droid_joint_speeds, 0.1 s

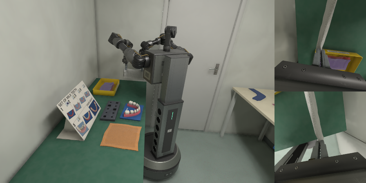R joints 113 -5 -106 99 -69 19 137, 445 35 1011, 0 0 -100, 84 -54 0, 4. L joints 115 22 -119 98 -68 21 41, 546 193 1011, -1 0 -100, -84 54 1, 4. Torso joints 741. Base. Camera -1178 841 1588, 82 -38 -43, -40 -91 6

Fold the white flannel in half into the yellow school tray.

[0.00, -0.03, 0.00, -0.04, -0.01, 0.01, -0.01, 0.98, 0.00, 0.03, -0.01, 0.00, 0.01, 0.00, -0.02, 0.98, 0.000, 0.000, 0.000, 0.12]
